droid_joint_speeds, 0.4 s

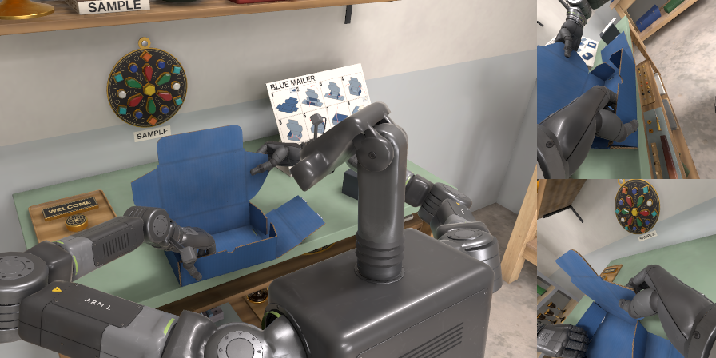R joints 76 46 -54 81 115 -43 30, 637 -127 963, -12 92 -36, 99 13 1, 0, tips 16 39 124, 21 52 126, 4 51 125, -12 48 121, -28 49 109. L joints 113 47 -110 109 108 -36 -24, 490 89 830, 7 -7 -100, -26 96 -9, 11, tips 24 -34 123, 20 -59 124, 4 -60 124, -12 -60 122, -28 -58 109. Torso joints 172. Base. Camera -299 414 1569, 73 -46 -51, -52 -86 4

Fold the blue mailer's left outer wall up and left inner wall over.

[0.06, -0.20, 0.06, -0.33, 0.13, -0.27, -0.27, 1.00, 0.000, 0.000, 0.000, 0.000, 0.000, 0.000, 0.000, 0.000, 0.000, 0.000, 0.000, 0.000, 0.000, 0.000, 0.000, 0.13, -0.03, -0.15, 0.13, -0.29, 0.14, 0.48, 1.00, 0.000, 0.000, 0.000, 0.000, 0.000, 0.000, 0.000, 0.000, 0.000, 0.000, 0.000, 0.000, 0.000, 0.000, 0.000, 0.000, 0.000, 0.000, 0.000]
